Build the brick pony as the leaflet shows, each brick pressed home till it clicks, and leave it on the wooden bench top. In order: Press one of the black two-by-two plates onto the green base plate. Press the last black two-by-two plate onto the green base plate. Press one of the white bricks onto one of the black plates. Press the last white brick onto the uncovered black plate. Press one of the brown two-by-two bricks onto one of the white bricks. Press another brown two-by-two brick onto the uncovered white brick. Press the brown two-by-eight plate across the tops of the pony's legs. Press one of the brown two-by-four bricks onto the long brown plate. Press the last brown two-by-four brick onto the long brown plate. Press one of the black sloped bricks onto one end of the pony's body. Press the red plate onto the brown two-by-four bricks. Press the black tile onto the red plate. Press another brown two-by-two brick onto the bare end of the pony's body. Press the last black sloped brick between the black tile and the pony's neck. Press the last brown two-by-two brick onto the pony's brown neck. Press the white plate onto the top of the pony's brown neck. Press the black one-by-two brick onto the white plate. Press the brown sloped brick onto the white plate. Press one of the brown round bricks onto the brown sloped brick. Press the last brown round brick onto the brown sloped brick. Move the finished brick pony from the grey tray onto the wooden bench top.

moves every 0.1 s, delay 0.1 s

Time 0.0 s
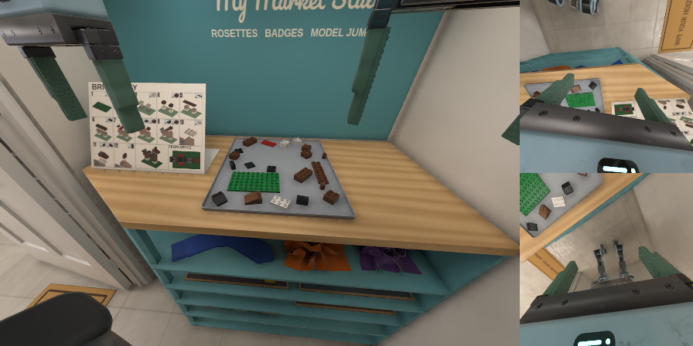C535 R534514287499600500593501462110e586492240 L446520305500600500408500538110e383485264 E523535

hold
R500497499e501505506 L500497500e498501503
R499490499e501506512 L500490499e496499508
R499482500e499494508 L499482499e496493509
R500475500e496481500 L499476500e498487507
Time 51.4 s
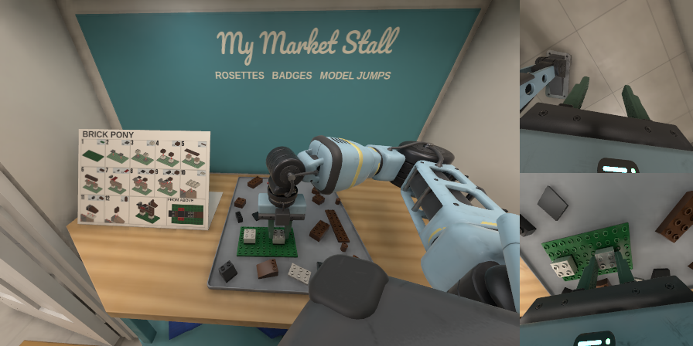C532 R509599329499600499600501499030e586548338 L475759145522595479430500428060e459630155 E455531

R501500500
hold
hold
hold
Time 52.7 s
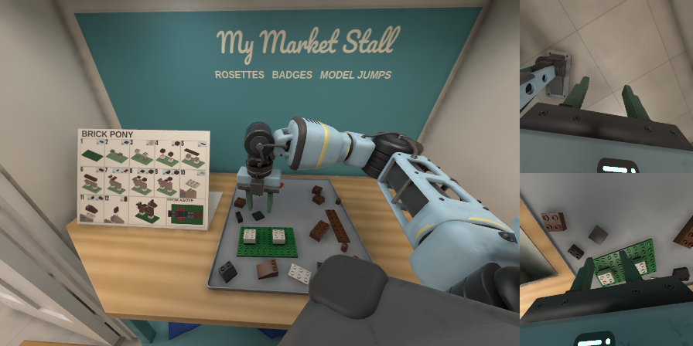C532 R494590348500600499598500481045e570544343 L475759145523595479430500428060e459630154 E455531

R469508540501510500500
R476509531501507500500
R486509519501504500500
R494509510501503500500
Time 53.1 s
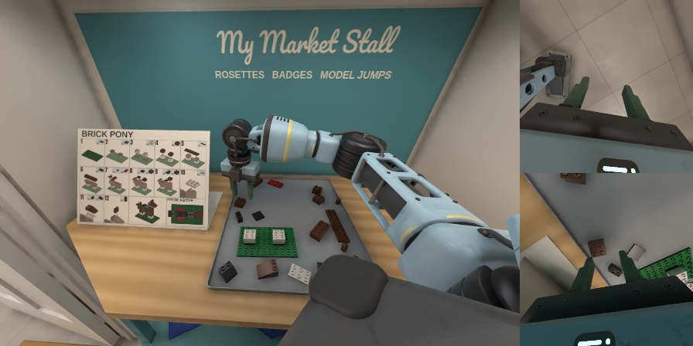C532 R480592365500600499595500468045e554545345 L475759145522595479430500428060e459630154 E455531

R498507504
hold
hold
hold
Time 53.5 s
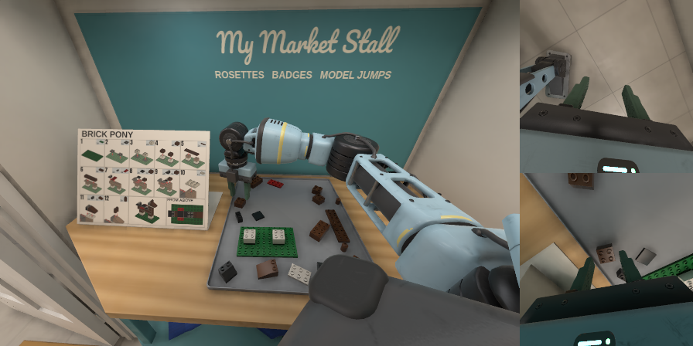C532 R478595368500600500594500465045e552546345 L475759145522595479430500428060e459630155 E455531

hold
R499508499
R498516498
R498516498
R499510499
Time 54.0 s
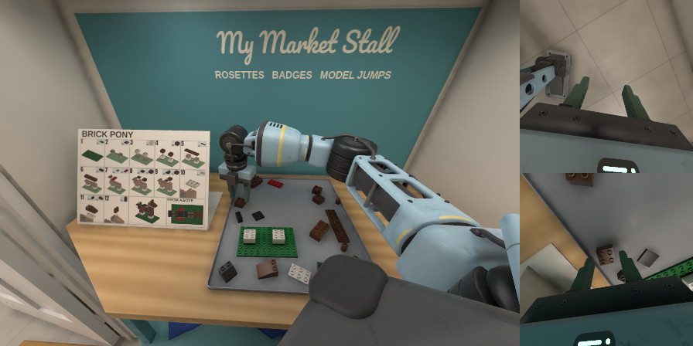C532 R478598368500600500594500465045e551548345 L475759145522595479430500428060e459630155 E455531

R500505500
hold
hold
R500500500500500500460
